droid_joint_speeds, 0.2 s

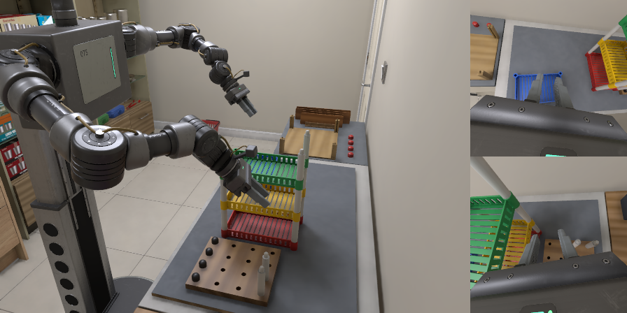R joints 72 33 -85 95 -46 -45 -62, 679 -170 246, 69 13 -71, 19 -98 0, 38. L joints 81 74 -98 121 -33 -30 -75, 545 382 292, 68 -18 -71, -26 -96 -1, 24. Torso joints 931. Base. Camera 788 -986 781, -20 87 -45, 98 22 -1

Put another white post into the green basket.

[-0.27, 0.16, -0.15, -0.31, 0.64, 0.00, -0.34, 0.65, 0.00, 0.00, 0.00, -0.01, 0.00, 0.01, -0.01, 0.79, 0.000, 0.000, 0.000, 0.00]
